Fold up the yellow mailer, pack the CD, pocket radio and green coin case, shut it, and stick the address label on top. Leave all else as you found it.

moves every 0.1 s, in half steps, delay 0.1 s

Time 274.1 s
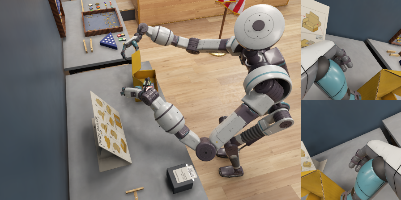C546 R455779633514552416401512491068t521514653i530602655m506602655e583783672 L464779543499553585599489508068t521486653i530397654m506398654e574806443

R502498500
hold
hold
hold
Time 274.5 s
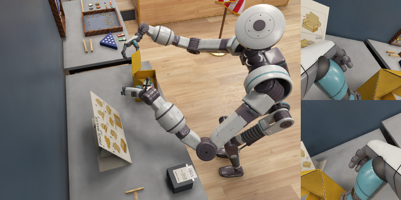C546 R456778634513553416401511492068t521514653i530602655m506602655e583783672 L464779544498553585599489509068t521486653i530397654m506398654e574806443

R500500500 L500500502
hold
hold
hold
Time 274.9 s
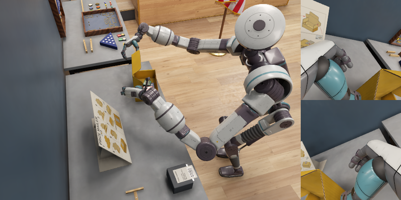C546 R456779634513553416401511492068t521514653i530602655m506602655e583783672 L464779544498553585599489509068t521486653i530397654m506398654e574806444

hold
hold
R511506481499500508500t500503500i500497500m500496500 L508504519499500508500t500497500i500504500m500503500
R521512461498500516500t500504500i500495500m500495500 L515510538498500516500t500495500i500505500m500505500
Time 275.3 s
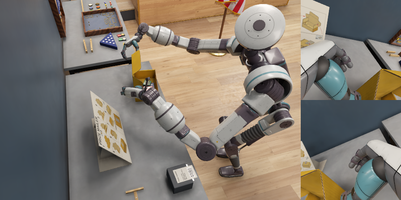C546 R456779633513553416401511492068t521514653i530602655m506602655e583783672 L464779544498553585599489509068t521486653i530398654m506398654e574806444

R528512453t500504500i500495500m500495500 L520510547i500505500m500505500
R527502463499498506500t500504500i500495500m500494500 L519502541501500506500t500496500i500505500m500505500
R525498467t500504500i500495500m500494500 L517500537t501496500i500505500m500505500
R521500466t500504500i500494500m500494500 L513504536t501496500i500504500m500505500
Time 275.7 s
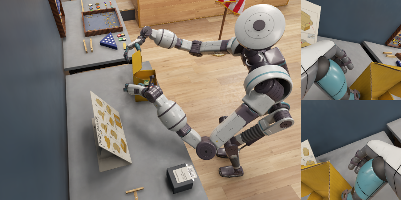C546 R461780625509553416400503491056t521519653i530596655m506595655e589790673 L467780552494553585600497509056t521480653i530404654m506404654e575810447

R512500467t501504500i500494500m500494500 L507500535t501497500i500504500m500505500
R507500467t501504500i500494500m500494500 L501500534t500497500i500504500m500505500e489498519
R505500466t501504500i500494500m500494500 L500500532t500497500i500504500m500505500
R502502470t501505500i500494500m500494500 L498500530t501497500i500504500m500505500
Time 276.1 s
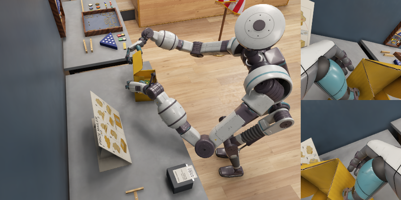C546 R463780619510553416400503491043t520524653i530588655m506587655e591792672 L469780559494553585600497509046t521476653i530410654m506411654e575811451

R501502474t501505500i500494500m500494500 L496500528t501496500i500504500m500505500
R499500476t501505500i500494500m500494500 L495500526i500504500m500505500
R501500478t501500500i500494500m500499500 L495500522t501502500i500504500m500505500
R501500480i500494500m500501499 L498500518i500504500m500505500
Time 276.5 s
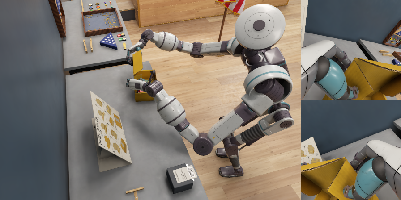C546 R463780614510553416400503491031t520529653i530580655m506581655e591793671 L468780564495553585600497508036t520472653i530415654m506417654e573811455

R502500484t501500500i500498499m500498499 L498500512i500504500m500505500
R500500488t502511498i500494498m500495499 L499500510i500504500m500505500
R497500492t503521496i500490497m500492498 L495500507i500504501m500499500
R497500494t503525493i499486495m500492497 L495500505i500504501
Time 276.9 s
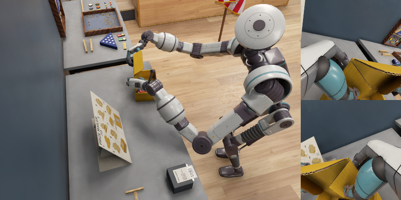C546 R463780611510553416400503491024t521532653i530576654m506578654e590794671 L467780566495553585600497508034t520476653i530420654m506422655e572811457

R497500496t502519494i499487495m500493497 L496500503i500505500m500498500
R497500496t501513496i500488496m500492498 L496500503i500507500
R497498496t500509498i500489497m500496500 L496500503i500507500
R497498496t500510497m501496499 L496502501i500507500
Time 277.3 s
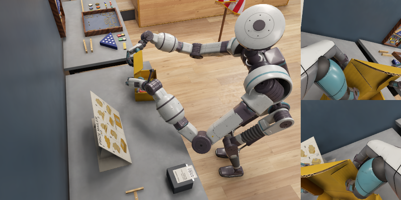C546 R462780611510553416400503491003t522546650i530568652m506570652e590794670 L466780567495553585600497508033t520476653i530426655m506420655e571811458

R496500497t500513496i500488496m501495499 L496502501i500508499
R494500497t500514496i500488496 L494500501t502489499i500506497m500503499
Rm500494498 Lt502479497i499510495m500506498
Rt500516495i499488496m500494498 Lt503472494i499513494m500508497
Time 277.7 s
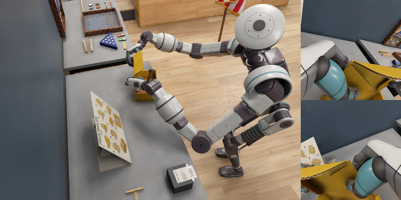C546 R462780610510553416400503491003t522545651i530567653m506569653e589794669 L465780567495553585600497509025t521473653i530433654m506422654e571810458

Rt499511497i500491497m500495498 Lt501486497i500509497m500504499
Rt499510497i500492497 Lt499500501i500507499m500502501
Ri500492497 Li500507499m500501501
Rt499511497i499491497m500495498 Lt499498500i500508498m500503500
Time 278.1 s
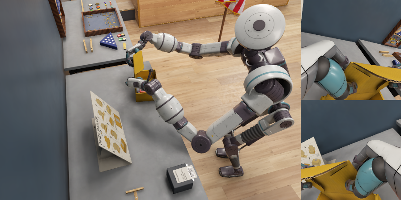C546 R461780610510553416400503491003t522544651i530567653m506569653e588794669 L465780567494553585600497509010t522462652i530437653m506427653e571810459

Lt500493498i500508498m500504499
Rt499509498i500494498m500496498 Lt500493498i499506498m500502499
Rt500503499i500498499m500499499 Lt500498499i499501499m500499500
Rt500500499i500501500m500501500 Lt500501500i500499500m500497501
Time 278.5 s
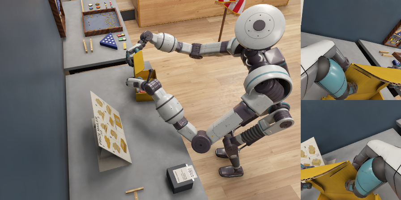C546 R461780610510553416400503491004t522543652i530566654m506569653e588794669 L465780567494553585600497509008t521463652i530439654m506431652e571810458

R498502500 Li500499500m500497501
Rt500499500i500501500m500501500 L498502500t500501501i500499500m500497501
Ri500501500m500501500 Lt500501500i500499499m500497500
Rt500498500i500503500m500503500 Lt500503500i500497500m500496500
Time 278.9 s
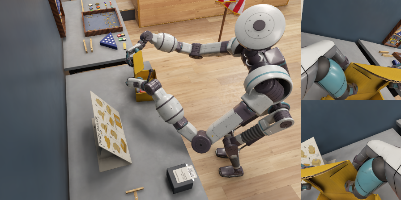C546 R461780610510553416400503491008t522541652i529569654m506571654e588794669 L465780567494553585600497509014t521466653i530436654m506427653e571810458

Rt500493500i501511500m500509500 Lt501507500i500488501m500492500
Rt500487501i501518500m500515500 Lt501511500i500482500m500489501
R500500500t500482501i500521500m500515501 Lt501514500i500477499m500488501
Rt500480500i500514500m500512500 Lt501516500i500481500m500488501
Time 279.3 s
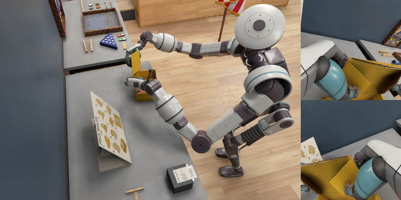C546 R461780610510553416400503491032t521531653i530583654m506583654e588794669 L465780567494553585600497509036t521475653i530421654m506417654e571810458

Rt500482499i500507500m500509500 Lt501517499i500486500m500489500
Rt500487499 Lt501517499i500490501m500489500
Ri500501501 Lt500516499i500490501m500489500
Rt501498501 Lt501514499i500489500m500489500
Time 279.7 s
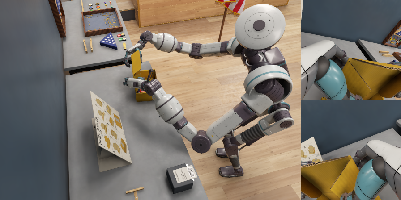C546 R461780610510553416400503491063t521510652i530594654m506594654e588794669 L465780567494553585600497509074t522496652i530402655m506402654e571810458

Rt501502501 Lt501513499i500489500m500489500
Rt501505501 Lt502511499i500489500m500489500
Rt501506501 Lt501510499i500490500m500489500
Rt500507501 Lt499501501
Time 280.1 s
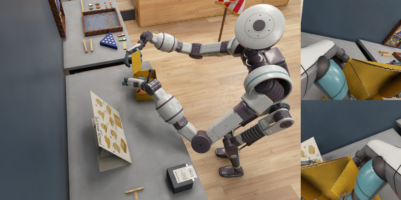C546 R461780610510553416400503491063t522511653i530594655m506594654e588794669 L465780567494553585600497509105t523513651i530387655m506388655e571810458

Rt500507501 Lt498494502
Rt500506500 L500500500t498491503
Rt500505500 Lt499492502
Lt499494501
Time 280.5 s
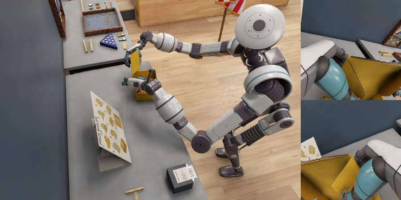C546 R461780610510553416400503491056t522518654i530594655m506594654e588794669 L465780567494553585600497509107t522510653i530383655m506382654e571810458

Rt499503500 Lt499495501
Rt499502499
Lt498497501
Lt498498500
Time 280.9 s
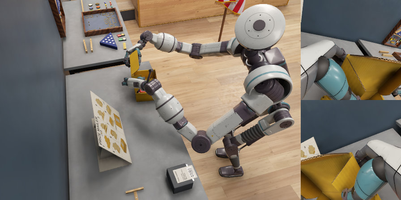C546 R461780610510553416400503491053t522521653i530594655m506594654e588794669 L465780567494553585600497509103t522506654i530383655m506382654e571810459

Rt499500500
hold
Rt499499500 Lt499500500
Rt500499500
hold
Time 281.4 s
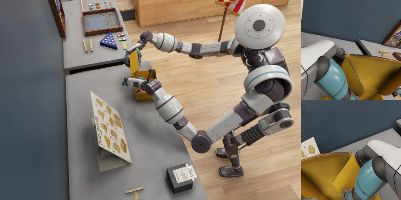C546 R461780610510553416400503491054t521520653i530594655m506594654e588794669 L465780567494553585600497509103t521506653i530383655m506382654e571810459

hold
hold
Rt500499500
Lt499500500
Rt501499500
hold
hold
Lt500499500
hold
hold
Rt501500501
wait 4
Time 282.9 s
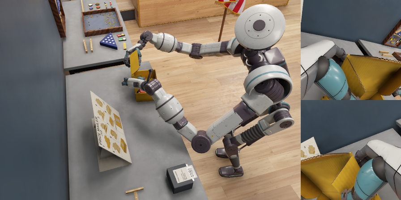C546 R461780610510553416400503491055t521519654i530594655m506594654e588794669 L465780567494553585600497509104t521507653i530383655m506382654e571810458

hold
Lt501499501
Rt501501499
hold
L502500500t500498500
R502500500
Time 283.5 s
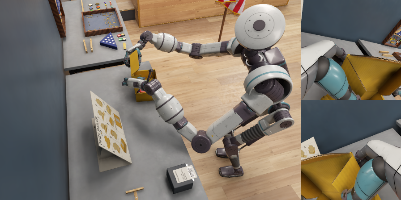C546 R461780610510553416400503491055t522519653i530594655m506594654e588794669 L465780567494553585600497509104t522507654i530383655m506382654e571810458

R504500503 L504500501
R506500503 L504500499
R506500503 L504500497
R504500503t500500501 L504500497t500501500
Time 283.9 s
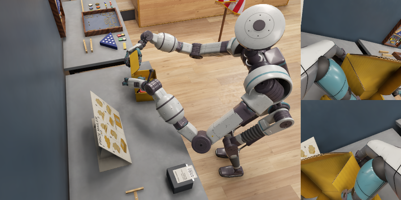C546 R462780611510553416400503491054t522519653i530594655m506594654e589794669 L466780567494553585600497509103t522506654i530383655m506382654e571811458

R504500503 L504500499
R503500504 L504500497
R505500511 L505500491
R502500518t500500499 L506500483
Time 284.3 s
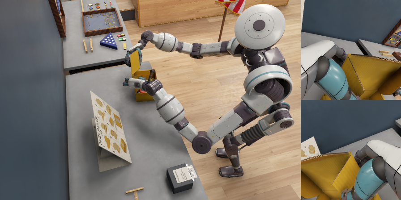C546 R463780611510553416400503491055t522519654i530594655m506594654e590794670 L467780566494553585600497509104t521507653i530383655m506382654e572811458

R502500527 L507500475
R504500533 L509500467
R503500541 L508500459
R497496550 L507498450
